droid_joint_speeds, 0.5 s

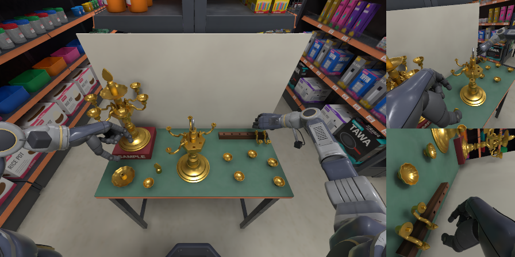R joints 45 60 -56 39 97 -67 -129, 663 -339 95, 62 2 -78, 1 100 4, 15, tips 15 26 124, 15 68 126, 6 43 74, -10 40 66, -21 39 60. L joints 91 64 -70 118 103 -71 5, 387 211 292, -6 -52 -85, -90 40 -18, 32, tips 15 -14 124, 15 -79 125, 6 -43 74, -10 -40 66, -21 -39 59. Torso joints 592. Base. Head 0 47. Camera 114 0 673, 68 0 -73, 0 -100 0

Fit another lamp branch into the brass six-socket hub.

[-0.06, -0.01, 0.03, -0.13, 0.02, 0.00, -0.12, 0.85, 0.000, 0.000, 0.000, 0.000, 0.000, 0.000, 0.000, 0.000, 0.000, 0.000, 0.000, 0.000, 0.000, 0.000, 0.000, 0.00, 0.00, 0.00, 0.00, 0.00, 0.00, 0.00, 0.67, 0.000, 0.000, 0.000, 0.000, 0.000, 0.000, 0.000, 0.000, 0.000, 0.000, 0.000, 0.000, 0.000, 0.000, 0.000, 0.000, 0.000, 0.000, 0.000, 0.00, 0.00]
